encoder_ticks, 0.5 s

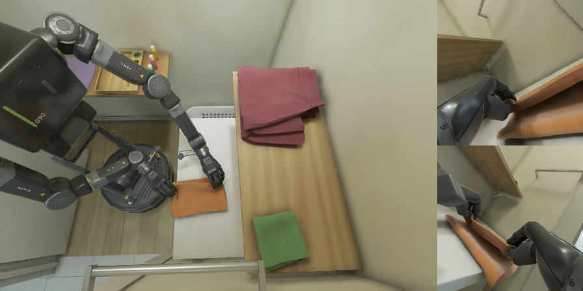R joints 14 5 -64 73 -75 -77 108, 462 -43 47, 74 -21 -64, 60 -24 77, 0, tips 12 47 122, 21 54 126, 3 55 126, -13 47 122, -28 49 110. L joints 51 14 -102 33 63 42 15, 624 52 47, 59 -49 -64, -49 41 -77, 0, tips 15 -46 122, 23 -55 125, 4 -54 125, -12 -49 122, -28 -50 109. Torso joints 384. Base. Camera 692 -132 987, -13 37 -92, 92 38 3
2209,2109,1318,2876,1194,1173,3279,0,12,47,122,21,54,126,3,55,126,-13,47,122,-28,49,110,2632,2202,884,2425,2769,2522,2223,0,15,-46,122,23,-55,125,4,-54,125,-12,-49,122,-28,-50,109,384,0,0,2048

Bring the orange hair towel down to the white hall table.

2207,2100,1312,2862,1182,1166,3289,0,19,71,108,19,33,117,5,45,121,-13,48,122,-28,50,110,2624,2199,882,2409,2763,2541,2231,0,19,-70,108,20,-37,117,5,-45,120,-12,-49,122,-28,-50,109,384,0,0,2048
